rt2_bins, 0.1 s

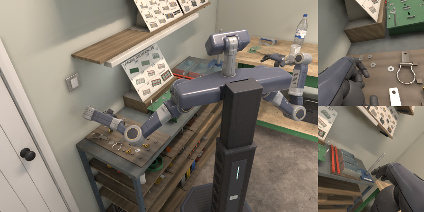R 331 -429 311, 47 12 -88, 85 22 48, 96, tips 15 -12 123, 21 106 124, 4 106 125, -13 107 122, -28 104 102. L 294 583 93, -10 -30 -95, -94 34 -1, 25, tips 16 -19 106, 17 -75 107, 6 -44 74, -10 -41 65, -22 -39 60. Base. Camera -910 492 1038, 81 -13 -57, -21 -98 -7

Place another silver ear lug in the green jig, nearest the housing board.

0 128 128 128 128 128 128 0 128 128 128 128 128 128 128 128 128 128 128 128 128 128 128 119 139 119 123 129 136 189 128 128 128 128 128 128 128 128 128 128 128 128 128 128 128 128 128 128
